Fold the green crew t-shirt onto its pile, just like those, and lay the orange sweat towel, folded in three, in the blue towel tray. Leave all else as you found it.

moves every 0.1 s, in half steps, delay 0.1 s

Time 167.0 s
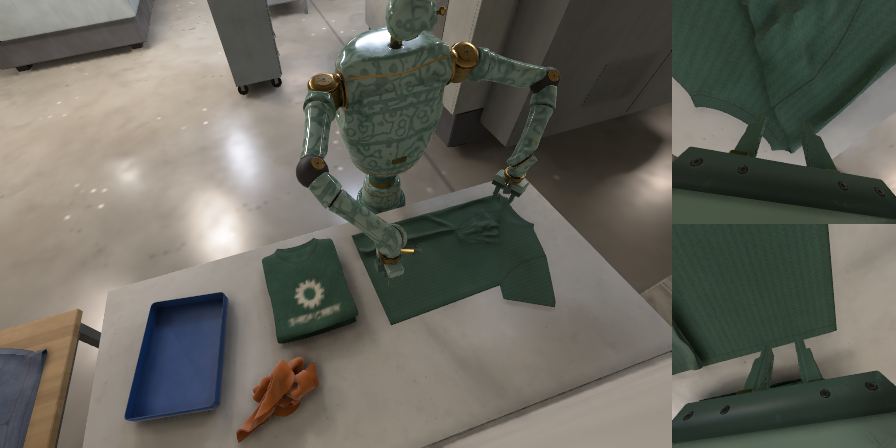C552 R527740374502600492529491405030e473649414 L649750463500600500434499575047e673654518

L507496493499530499500
L507496493499528499500
L506496494500528500500
L506498494500526500497
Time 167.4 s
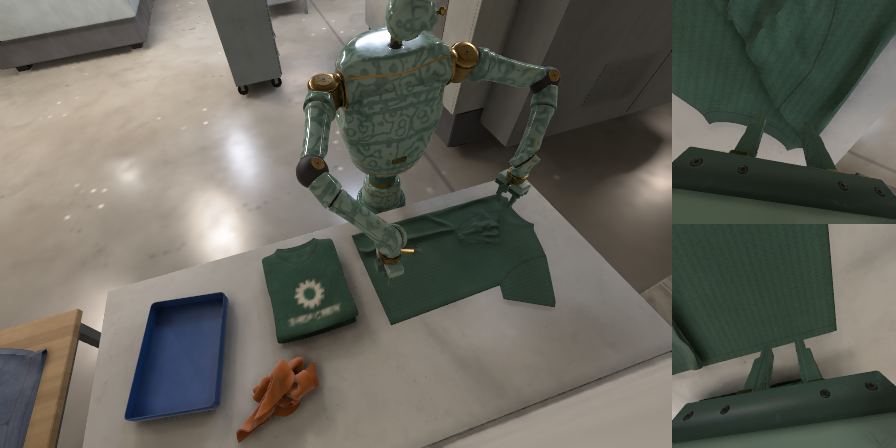C552 R527740374502600492529491405030e473649414 L651749461500600500453500588047e673654518

L504498496500522500500
L503498497500518500500
L501498499500510500500
hold
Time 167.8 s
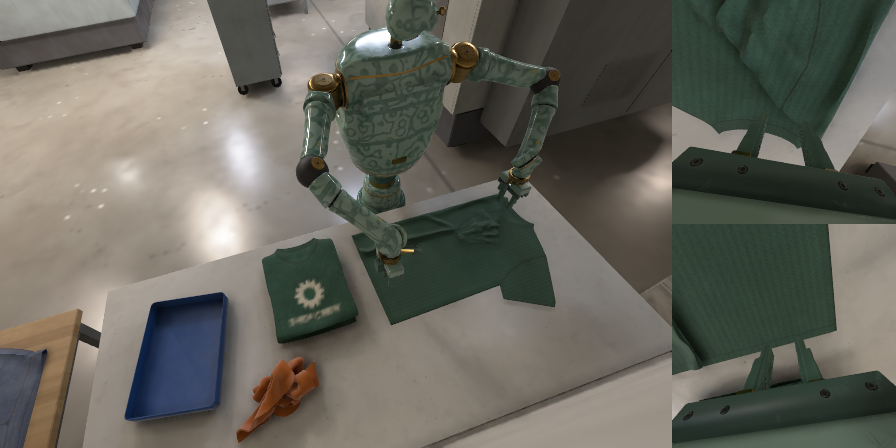C552 R527740374502600492529491405030e473649414 L652749460500600500467500594044e673654517

hold
L500510500503500500500
L499522501503502500500
L499532501504504501500
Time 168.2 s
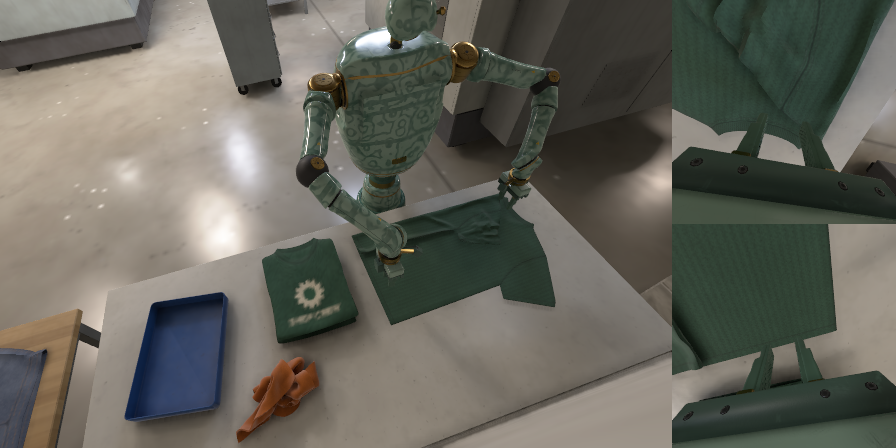C552 R527740374502600492529491405030e473649414 L652750460499600501468499595044e673654517

L499536501504504501500
L497532500504502501500
L499526501504502501500
L499518501
